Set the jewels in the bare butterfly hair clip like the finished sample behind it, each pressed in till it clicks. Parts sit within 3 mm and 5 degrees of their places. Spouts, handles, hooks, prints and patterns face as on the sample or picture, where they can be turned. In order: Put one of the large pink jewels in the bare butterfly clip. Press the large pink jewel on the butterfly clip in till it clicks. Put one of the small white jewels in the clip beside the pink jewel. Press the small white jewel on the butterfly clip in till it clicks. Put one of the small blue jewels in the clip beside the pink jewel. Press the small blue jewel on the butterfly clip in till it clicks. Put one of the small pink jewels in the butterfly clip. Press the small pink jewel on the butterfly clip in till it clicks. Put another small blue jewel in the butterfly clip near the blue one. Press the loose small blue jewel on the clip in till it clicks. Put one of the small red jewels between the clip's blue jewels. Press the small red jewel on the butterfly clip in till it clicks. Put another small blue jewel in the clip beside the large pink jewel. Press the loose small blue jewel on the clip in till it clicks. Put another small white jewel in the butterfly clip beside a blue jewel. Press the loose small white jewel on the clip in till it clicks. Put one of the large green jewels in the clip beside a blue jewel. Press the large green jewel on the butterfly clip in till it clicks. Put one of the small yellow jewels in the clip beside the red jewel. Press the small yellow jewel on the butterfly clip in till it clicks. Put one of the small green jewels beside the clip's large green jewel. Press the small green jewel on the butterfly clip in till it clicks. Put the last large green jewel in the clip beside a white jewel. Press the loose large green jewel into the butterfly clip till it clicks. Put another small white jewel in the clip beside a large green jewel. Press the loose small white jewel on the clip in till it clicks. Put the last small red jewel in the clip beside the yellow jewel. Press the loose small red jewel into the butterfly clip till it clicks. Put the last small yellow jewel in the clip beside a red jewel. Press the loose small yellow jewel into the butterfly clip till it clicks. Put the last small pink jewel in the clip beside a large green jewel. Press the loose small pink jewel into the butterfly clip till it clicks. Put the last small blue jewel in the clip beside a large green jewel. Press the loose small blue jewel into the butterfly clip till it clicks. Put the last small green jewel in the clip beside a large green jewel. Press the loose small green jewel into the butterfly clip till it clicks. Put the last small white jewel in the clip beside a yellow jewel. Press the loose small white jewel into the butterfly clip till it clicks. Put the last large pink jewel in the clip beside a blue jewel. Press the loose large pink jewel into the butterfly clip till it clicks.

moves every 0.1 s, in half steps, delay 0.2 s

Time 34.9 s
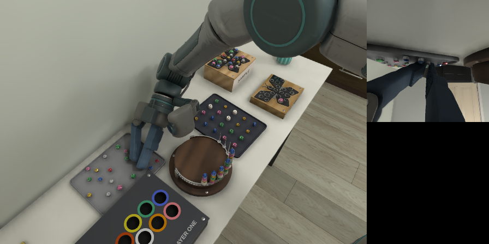C551 R475635325466551421585480451007e539534326

R503482501
R502492499
R502496499
hold
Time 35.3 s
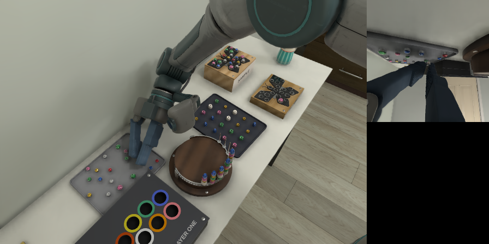C551 R475632325466551421585480451007e540531326

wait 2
R501484497
R502466499
R506442501
R514428503500502500500
R533422514500506500500
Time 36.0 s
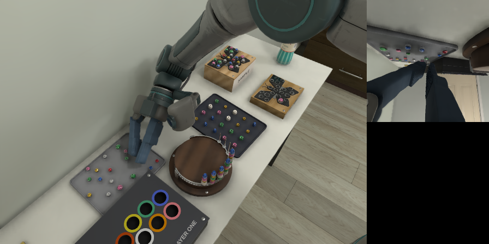C551 R475629325466551421585480451007e540528326

R556428525500508500500
R578440537500510500500
R587454540500510500500
R592470544499510498500
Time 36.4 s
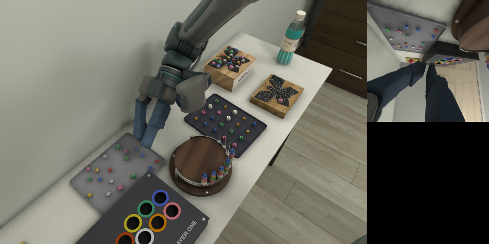C551 R481614329463551422583480448007e546513326

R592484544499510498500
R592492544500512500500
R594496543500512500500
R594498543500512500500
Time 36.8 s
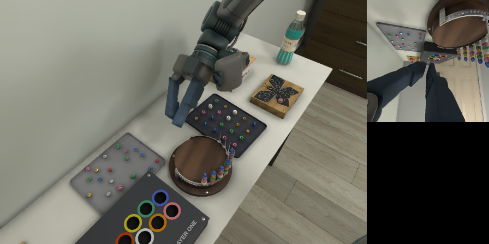C551 R499608338457551426578480441007e559504331

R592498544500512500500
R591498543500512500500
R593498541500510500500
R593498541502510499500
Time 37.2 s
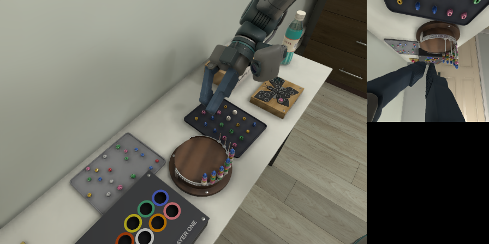C551 R519608348450550430572480434007e573502336

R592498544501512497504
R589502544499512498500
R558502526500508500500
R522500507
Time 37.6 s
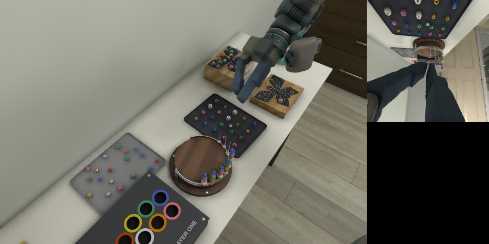C551 R538608357444551435566480428004e586501340

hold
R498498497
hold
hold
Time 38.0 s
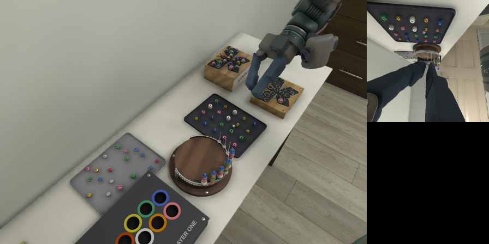C551 R545608361442551437564480425007e592503341

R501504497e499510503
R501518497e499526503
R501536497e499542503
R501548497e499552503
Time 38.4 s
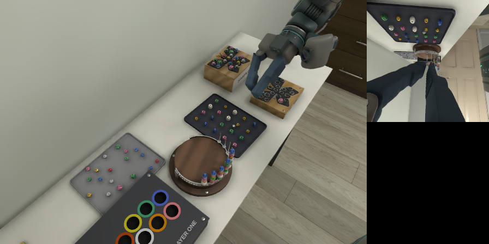C551 R545609361442551437564480425007e592503342

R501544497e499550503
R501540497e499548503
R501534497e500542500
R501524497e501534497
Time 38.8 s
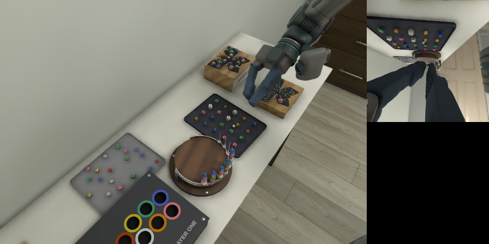C551 R545618361442551437564480426007e592512342

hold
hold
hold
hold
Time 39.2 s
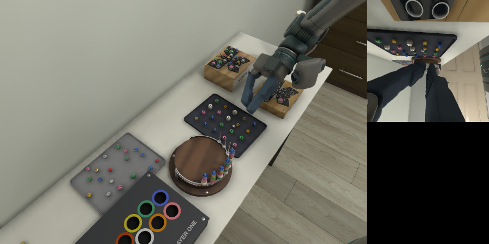C551 R545624361442551436564480426007e592518341

hold
R499494498503502501493
R495492496507506500500
R487492494513512498500
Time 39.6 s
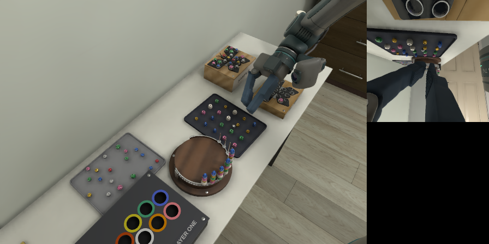C551 R545623361442551437564480426007e592518341

R481496493518516498500
R477500494522518497500
R477506494524520496500
R477514494523522494500
